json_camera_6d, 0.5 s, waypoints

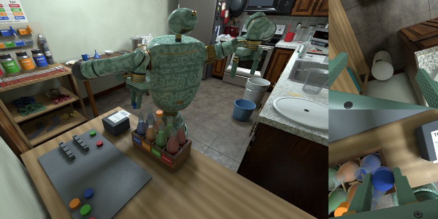R -136 -23 729, -15 90 40, -72 -38 59, 32. L 386 -176 749, 0 84 55, 94 -19 28, 110. Base. Camera 615, 0 -83 -55
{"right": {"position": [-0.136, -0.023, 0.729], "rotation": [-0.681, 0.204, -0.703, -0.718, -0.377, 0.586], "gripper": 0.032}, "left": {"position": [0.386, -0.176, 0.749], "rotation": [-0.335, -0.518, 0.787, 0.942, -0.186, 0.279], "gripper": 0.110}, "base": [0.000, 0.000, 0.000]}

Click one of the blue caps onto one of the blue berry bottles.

{"right": {"position": [-0.067, -0.057, 0.735], "rotation": [-0.680, 0.213, -0.702, -0.719, -0.378, 0.583], "gripper": 0.022}, "left": {"position": [0.386, -0.176, 0.749], "rotation": [-0.335, -0.518, 0.787, 0.942, -0.185, 0.280], "gripper": 0.110}, "base": [0.000, 0.000, 0.001]}
